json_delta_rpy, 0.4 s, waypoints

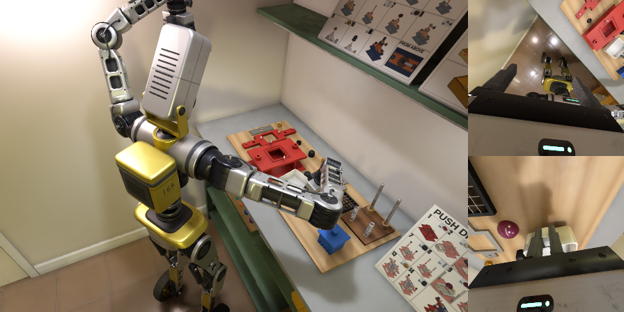R 396 -395 61, 8 24 -97, -95 32 0, 13. L 343 212 567, 0 0 -100, 0 -100 0, 110. Base. Camera -438 -604 987, 61 44 -66, 59 -81 0

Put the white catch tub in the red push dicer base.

{"right": {"position": {"x": -0.9, "y": 24.5, "z": -0.4}, "rotation": {"roll": 0.5, "pitch": -0.2, "yaw": -11.2}, "grip": 0.00}, "left": {"position": {"x": 0.0, "y": 0.1, "z": 0.0}}, "base": {"forward": -0.2, "left": -0.1, "turn_left": 0.0}}
